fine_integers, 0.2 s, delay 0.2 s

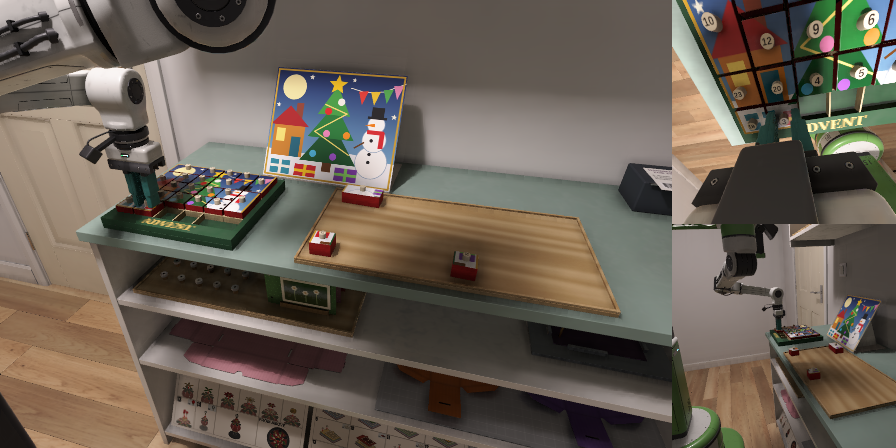R 543 351 54, -1 0 -100, 1 -100 0, 22. Base. Camera -86 -238 467, 82 23 -52, 27 -96 0
54341,35123,5396,-31395,-105,85,2154,0,0,0

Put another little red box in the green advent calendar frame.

54262,35092,5764,-31396,169,87,2954,25,2,-4
